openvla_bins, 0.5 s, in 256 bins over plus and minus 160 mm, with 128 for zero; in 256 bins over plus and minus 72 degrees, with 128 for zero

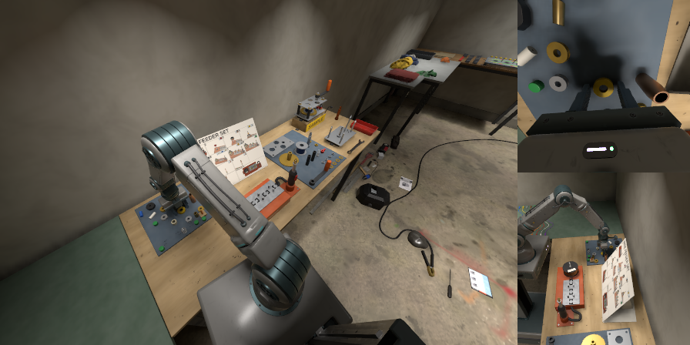R -381 181 846, 0 68 73, 73 -50 46, 50. Base. Camera 765, 0 -68 -73

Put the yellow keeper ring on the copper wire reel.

128 129 129 128 128 128 53 128 128 128
